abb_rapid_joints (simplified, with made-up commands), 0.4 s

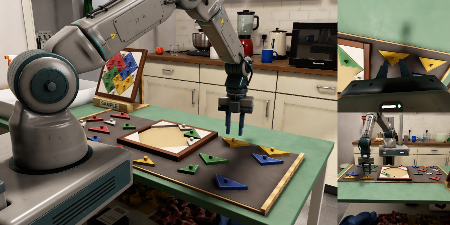R joints 27 55 9 80 -11 46 -23, 626 -224 60, 0 0 -100, 15 -99 0, 31. Torso joints 541. Base. Camera -332 -496 423, 84 46 -29, 48 -88 0
MoveAbsJ [27.3,55.0,9.4,79.7,-11.1,46.4,-22.9], v10, fine, tool0;
g_MoveTo 30.5;
Set_torso [540.9];
Set_base [0.0,0.0,0.0];

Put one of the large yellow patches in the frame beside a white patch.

MoveAbsJ [27.0,57.0,9.1,79.4,-11.3,44.7,-22.7], v60, fine, tool0;
